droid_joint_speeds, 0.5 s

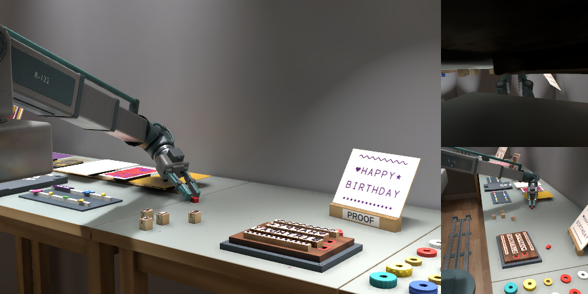R joints -16 70 144 144 -48 -107 -54, 664 9 20, -27 -82 -50, 95 -32 1, 12. Torso joints 695. Base. Camera -537 -1039 381, 77 61 -15, 62 -78 0

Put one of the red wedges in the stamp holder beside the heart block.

[0.00, 0.07, -0.011, -0.011, -0.02, -0.05, -0.06, 0.93, 0.000, 0.000, 0.000, 0.000]
